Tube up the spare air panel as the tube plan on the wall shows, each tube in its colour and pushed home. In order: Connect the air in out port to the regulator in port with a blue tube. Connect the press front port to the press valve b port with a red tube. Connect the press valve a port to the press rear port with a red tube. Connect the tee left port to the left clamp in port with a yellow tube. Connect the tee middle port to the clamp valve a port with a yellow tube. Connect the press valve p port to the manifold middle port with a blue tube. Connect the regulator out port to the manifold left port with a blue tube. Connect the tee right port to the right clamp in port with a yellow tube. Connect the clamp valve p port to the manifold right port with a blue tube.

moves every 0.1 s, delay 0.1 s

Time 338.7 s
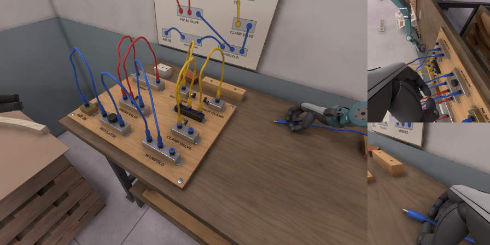C545 R595617361448585506512500599006t518532606i518563607m507544574e623577262 L407562321504565576400500505000t518464606i519442608m506457574e377573234 E493546

Rt500504501i500496501
hold
Ri501495500
Ri500495500
Rt499502500i500495500
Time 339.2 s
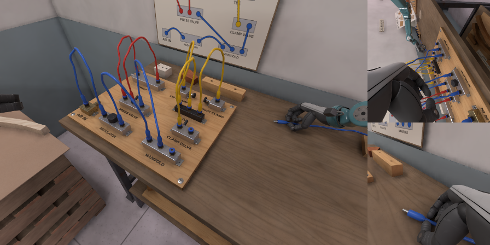C545 R595617361448585507512500599001t518535606i518559608m507544574e623577262 L407562321504565576400500505000t518464606i519442608m506457574e377573234 E493546

R500503500i500495500
Rt499502500i500495500
Rt500503500
Ri501495499
Rt500504497i501495497
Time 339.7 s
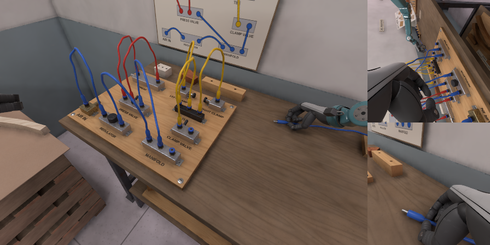C545 R595617361448585507512500599000t518536607i519554609m507544574e623577262 L407562321504565576400500505000t518464606i519442608m506457574e377573234 E493546

Rt501514492i503487491m500500498
Rt502522485i505480484m500500497
Rt503524483i505478483m500500497
R500502499m500500497
R500499499m500500497
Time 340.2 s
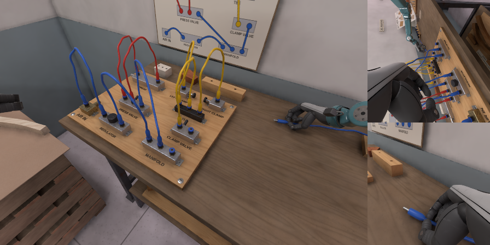C545 R595617361448585507512500599000t519538606i519553607m507544571e623577262 L407562321504565576400500505000t518464606i519442608m506457574e377573234 E493546

R500494499m500500497
R499482499t502522485i504480485m500500497
R497471496t502518488i504483488m500500497
R492464489t501515491i503486491m500500497
R488462481t501513493i503488493m500500497
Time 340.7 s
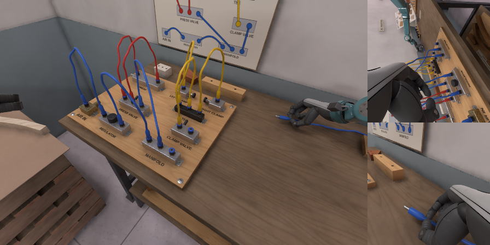C545 R594609360448585506512500599000t519538606i519553608m507544566e626572260 L407562321504565576400500505000t518464606i519442608m506457574e377573234 E493546

R483465473i503488492m500500497
R479471468t501515490i503485490m500501498
R480480472t502518488i504483488e514471480
R486487481t502520487i504482487e508481488
R493493491t503522485i505480484e503492495
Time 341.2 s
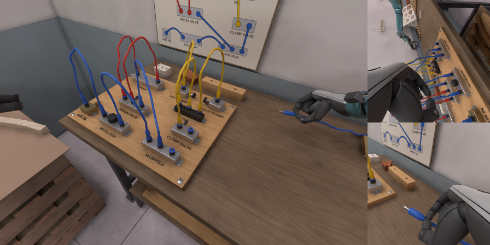C545 R585594346448585506512500599000t519538607i519553608m507545563e634558251 L407563322504565576400500506000t518464606i519442608m506457574e377573234 E493546

Rt502519488i504483488m500501499e501498498
Rt501515491i503486491m500501498
Rt501512493i503489493m500501499
hold
R500500500m500500501
